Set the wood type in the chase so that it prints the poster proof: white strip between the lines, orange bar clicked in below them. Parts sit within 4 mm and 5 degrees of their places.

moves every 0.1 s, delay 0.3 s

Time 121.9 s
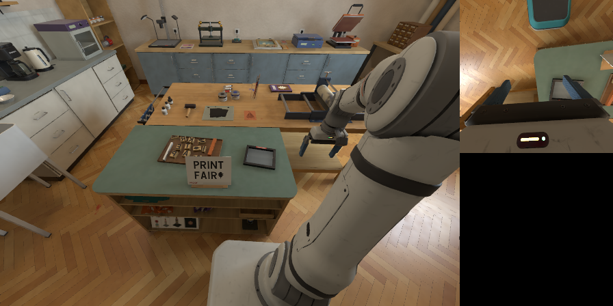C546 R590620360500600500400500505110e554518287

hold
B500500502
B500500508
B500500517
B500500528
R499500500 B500500540
B500501551
R499500500 B501501562
B501501571
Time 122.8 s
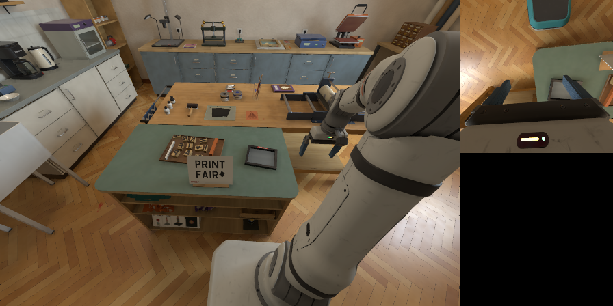C546 R590620361500600500400500505110e554518287

B500501580
R499500500 B500502588
B500503597
B502505605
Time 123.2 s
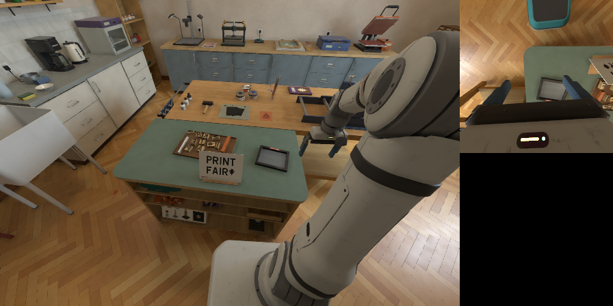C547 R590620360500600500400500505110e554518287

R499500502 B501505608
R500500500500499500500 B500505612
B501507614
B501509617
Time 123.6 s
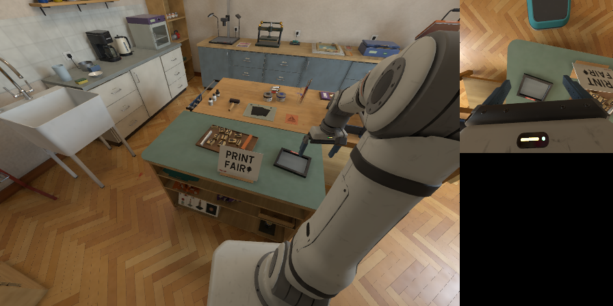C547 R590620360500600500400500505110e554518286

B500509621
B501510623
R501499499 B503514616
B504515612
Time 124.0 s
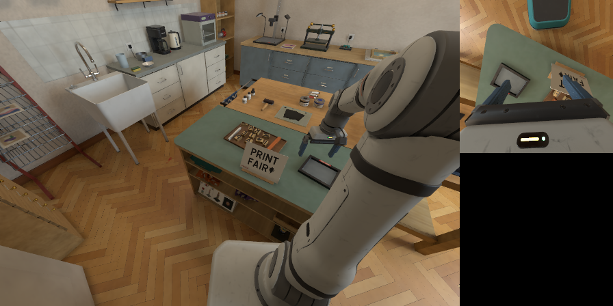C547 R589620360500600499400500504110e553518286

B501511608
B503515604
B506520586
B503515575
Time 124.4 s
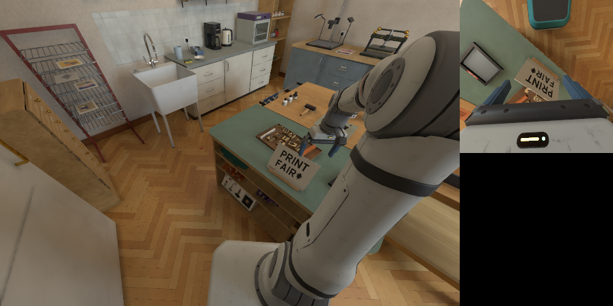C546 R589620361500600500400500505110e553518287

R507499495 B501515573
B503520559
B500520556
R501500499500501500500 B498519556
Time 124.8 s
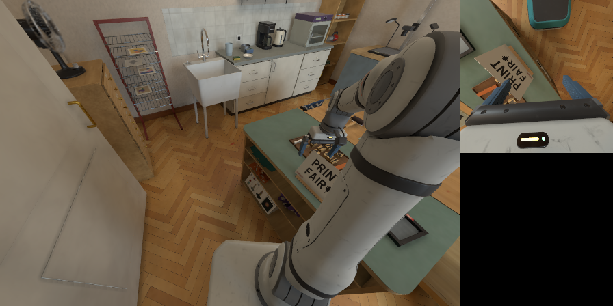C546 R589619361499600500400499505110e552518289

R504498495 B498522547
B497523540
B497523534
B497523526
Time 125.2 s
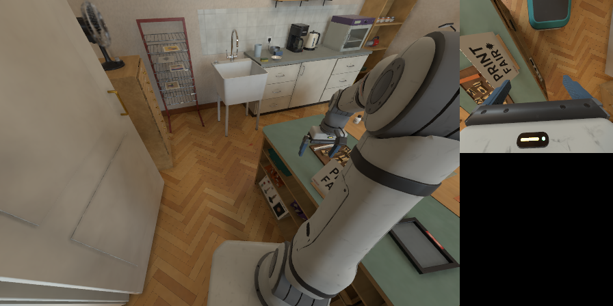C546 R589619361500600500400500505110e552518288

R500500500 B498524514
B501524508
B509525505
B519524498
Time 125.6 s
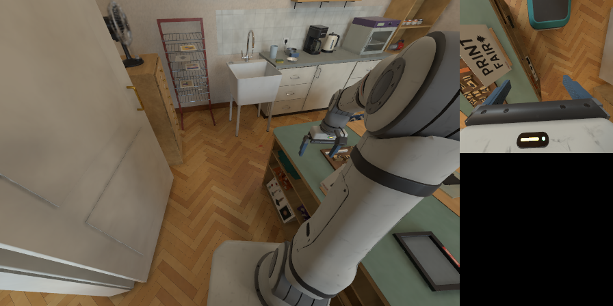C546 R590619361500600500400500505110e554518287

B527523490
R502501501 B533522489
B538521490
B543521491
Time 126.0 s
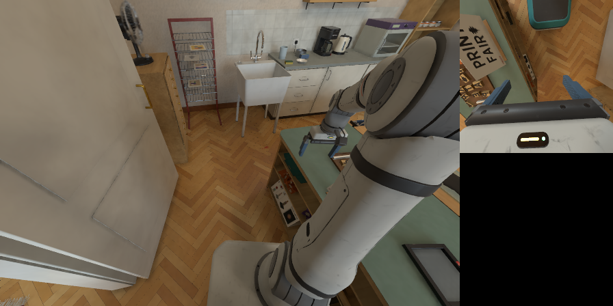C546 R590619361500600500400500505110e554518287

B546520492
B546520492
B544519492
B541519492
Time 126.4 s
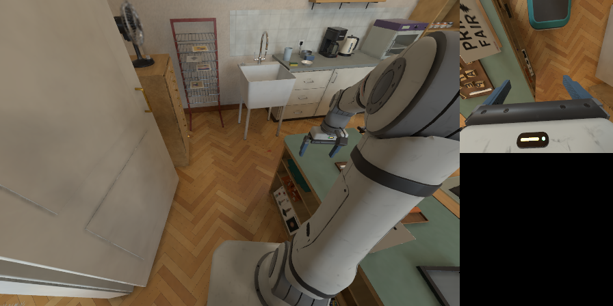C547 R590620360500600500400500505110e554518286

B536519491
B529519489
B521519488
B513519486
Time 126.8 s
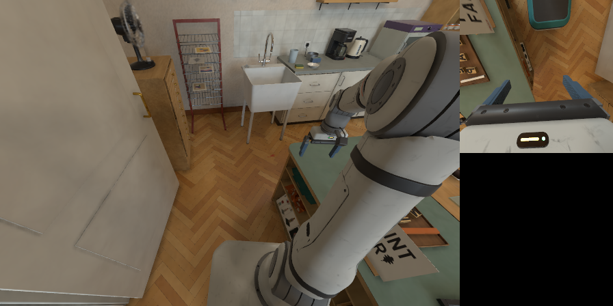C547 R590620360500600500400500505110e554518288

B504520483
B499520478
B498519475
B500519469
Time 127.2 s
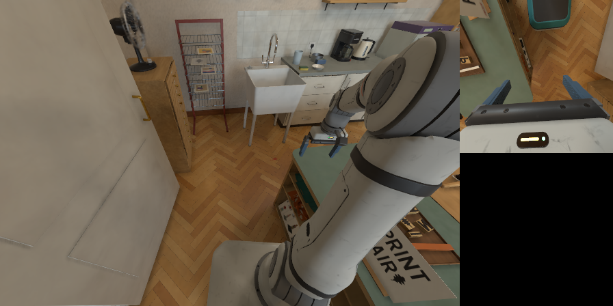C547 R590620360500600499400500505110e554518286

B501519458
R501500500 B503518445
B505518432
B506517420
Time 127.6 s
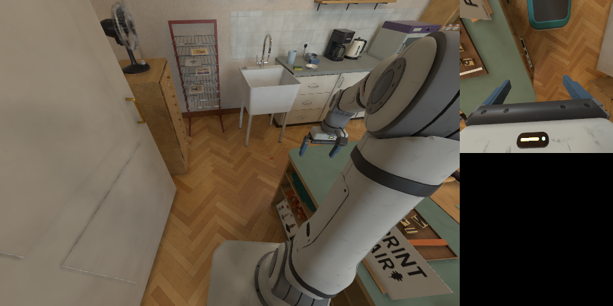C547 R590620360500600500400500505110e554518286

B507516405
R501500499 B508515393
B510513385
R501501500500501500500 B511512375
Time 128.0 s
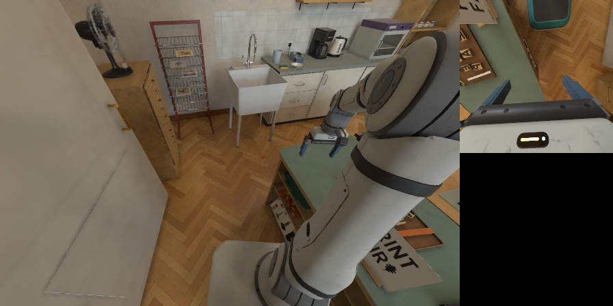C546 R590619360500600500400500505110e554518287

R500499499 B512511368
B514508363
R502501501 B514506357
B513507355
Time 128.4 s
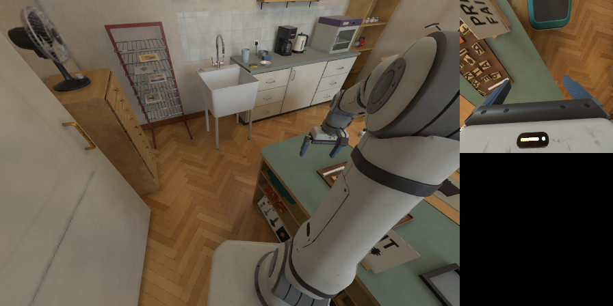C546 R591619360500600500400500506110e554518287

B514504358
B518498368
B516499370
B514500371
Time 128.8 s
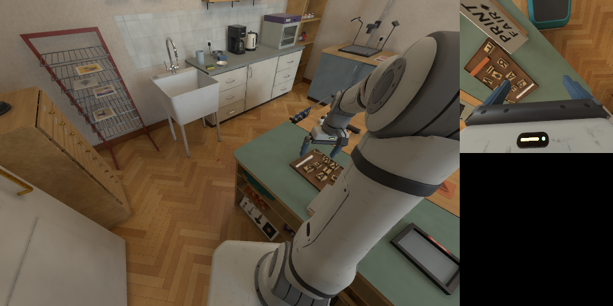C546 R591619360500600500400500506110e557518288

B517494386
B519491401
B512497414
R492495494 B511494421
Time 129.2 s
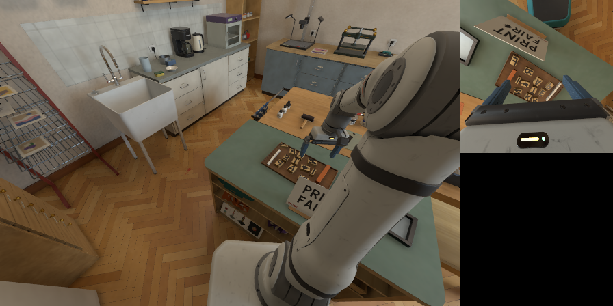C546 R591618361501600500400501506110e558518289

R498498499 B511489440
B508490447
R497499499500499500500 B506491453
B506488467
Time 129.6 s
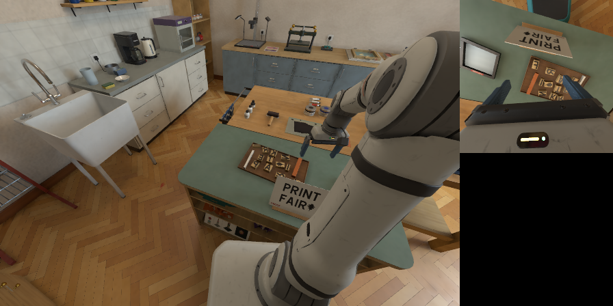C546 R591619360500600500400500506110e556518288

B504487479
R501502502 B501488488
R496498499
hold
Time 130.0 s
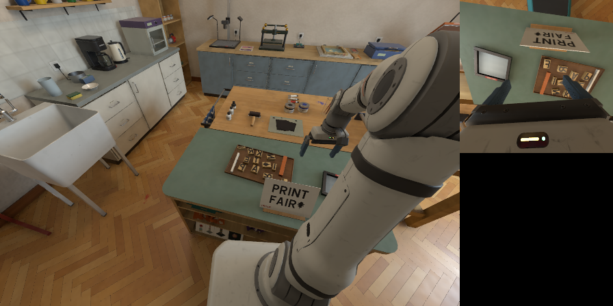C547 R590620360500600500400500505110e553518286

R501500500
hold
hold
hold
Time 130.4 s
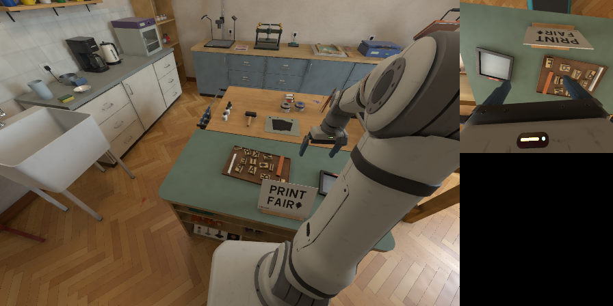C547 R590620360500600500400500505110e554518287

hold
R498500500 B500500500
R491500503500501500500
R481501507500503500500
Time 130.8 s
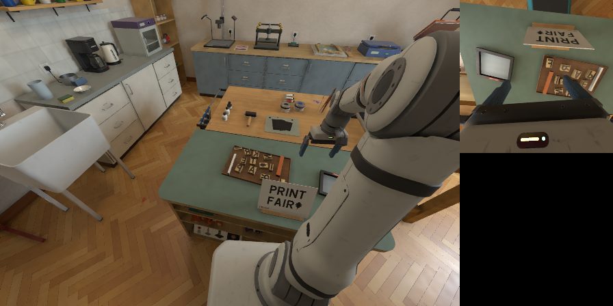C546 R590619360500600500400500505110e554518287

R467500510500505500500
R455500513500506500500
R445502517500507500500
R440502519500508500500
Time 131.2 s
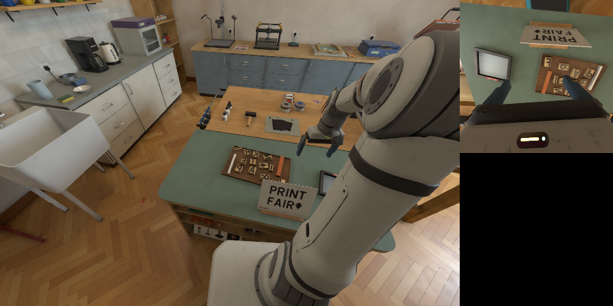C546 R584620362500600500400500508110e552518287

R437502519500509501500
R438502520501508501500
R445502518501507501500
R453501515500506501500
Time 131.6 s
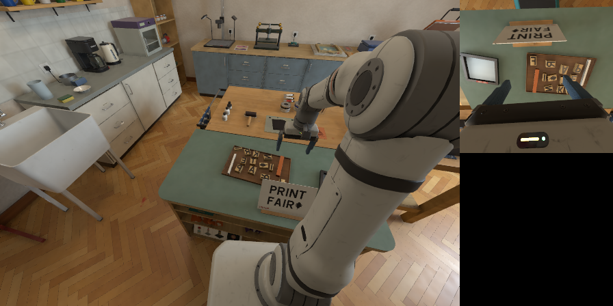C546 R558620370501600499402501521110e546518290

R466501510500505501500
R477500508500504501500
R487500504
R494500502
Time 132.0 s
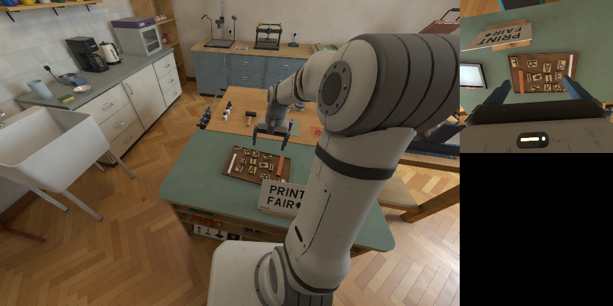C547 R539621376500600500404501529110e541520294

hold
hold
hold
hold
